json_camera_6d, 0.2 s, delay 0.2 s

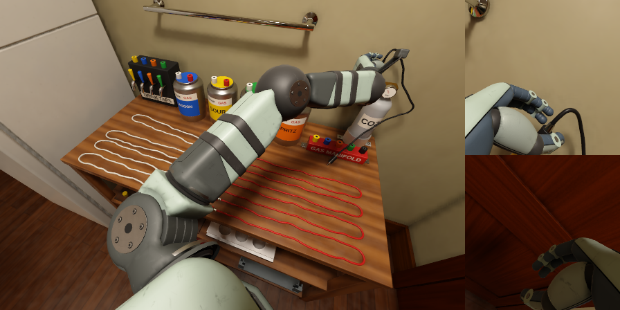R 586 349 90, 0 65 76, 85 40 -33, 26, tips 13 20 104, 20 58 105, 5 59 105, -8 34 56. L 447 -278 575, 92 -26 31, 40 70 -59, 23, tips 13 -21 105, 20 -57 106, 5 -57 106, -8 -34 55. Base. Head 52 50. Camera 582, 0 -64 -77
{"right": {"position": [0.586, 0.349, 0.090], "rotation": [0.523, -0.650, 0.552, 0.853, 0.402, -0.335], "gripper": 0.026, "thumb": [0.013, 0.020, 0.104], "index": [0.020, 0.058, 0.105], "middle": [0.005, 0.059, 0.105], "ring": [-0.008, 0.034, 0.056]}, "left": {"position": [0.447, -0.278, 0.575], "rotation": [0.059, -0.663, -0.746, 0.398, 0.701, -0.591], "gripper": 0.023, "thumb": [0.013, -0.021, 0.105], "index": [0.020, -0.057, 0.106], "middle": [0.005, -0.057, 0.106], "ring": [-0.008, -0.034, 0.055]}, "base": [0.000, 0.000, 0.000], "head": [0.900, 0.873]}

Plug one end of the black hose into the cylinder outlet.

{"right": {"position": [0.586, 0.349, 0.090], "rotation": [0.523, -0.649, 0.552, 0.853, 0.401, -0.335], "gripper": 0.026, "thumb": [0.013, 0.020, 0.104], "index": [0.020, 0.058, 0.105], "middle": [0.005, 0.059, 0.106], "ring": [-0.008, 0.034, 0.055]}, "left": {"position": [0.448, -0.285, 0.565], "rotation": [0.060, -0.663, -0.746, 0.397, 0.701, -0.592], "gripper": 0.023, "thumb": [0.013, -0.022, 0.105], "index": [0.020, -0.057, 0.106], "middle": [0.005, -0.057, 0.106], "ring": [-0.008, -0.034, 0.056]}, "base": [0.000, 0.000, 0.000], "head": [0.900, 0.873]}
